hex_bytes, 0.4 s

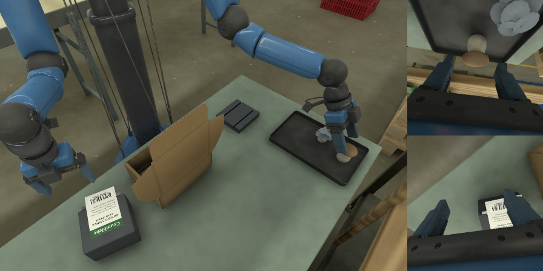R -347 535 294, 0 100 0, 93 0 38, 94. L 424 577 451, 40 83 -38, 69 0 72, 71. Base. Camera 1476, -1 77 64, 100 2 0

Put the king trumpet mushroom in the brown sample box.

80080080080080080000080380594C8008008003F0800800800
